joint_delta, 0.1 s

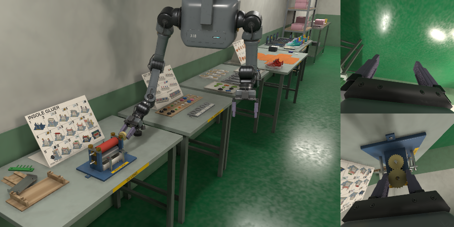R joints -20 17 -10 82 20 -7 25, 429 -372 116, 84 -22 -50, 26 97 0, 47. L joints -11 6 0 126 1 -95 -1, 417 279 331, 34 8 -94, 2 100 9, 94. Torso joints 715. Base. Camera 1863 321 908, -89 -26 -38, -29 96 2

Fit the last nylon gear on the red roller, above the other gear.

R504500500497498499500483 B500500500
